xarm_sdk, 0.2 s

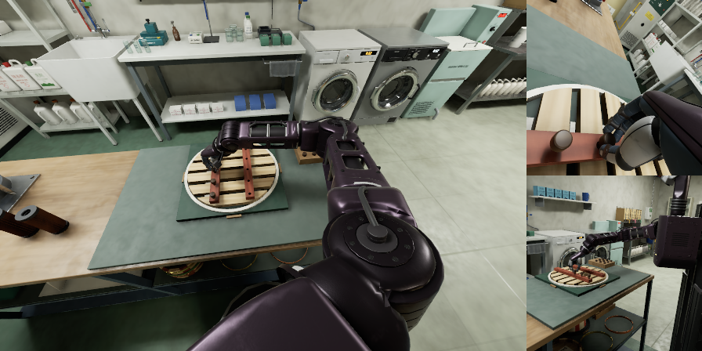R 546 -166 89, 2 2 -100, 91 41 3, 10, tips 12 28 104, 20 51 106, 5 50 105, -9 36 47, -18 35 43. Base. Head -38 52. Camera 110 -49 569, 49 -38 -78, -62 -78 0
arm.set_servo_cartesian([546.2, -166.3, 88.8, 178.5, -0.4, 114.3])
arm.set_gripper_position(105)
arm.move_thumb(12.1, 27.7, 104.0)
arm.move_index(19.8, 50.6, 105.7)
arm.move_middle(5.0, 49.9, 104.8)
arm.move_ring(-8.6, 36.2, 46.7)
arm.move_little(-18.1, 35.0, 42.6)
base.move(0.0, 0.0, 0.0)
head.move(-38.3, 51.5)

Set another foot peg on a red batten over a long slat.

arm.set_servo_cartesian([545.9, -166.6, 87.9, 178.7, -0.4, 114.3])
arm.set_gripper_position(0)
arm.move_thumb(12.6, 33.2, 102.5)
arm.move_index(19.3, 47.1, 104.6)
arm.move_middle(5.0, 47.4, 103.8)
arm.move_ring(-8.9, 35.6, 47.1)
arm.move_little(-17.6, 34.2, 43.3)
base.move(0.0, 0.2, 0.0)
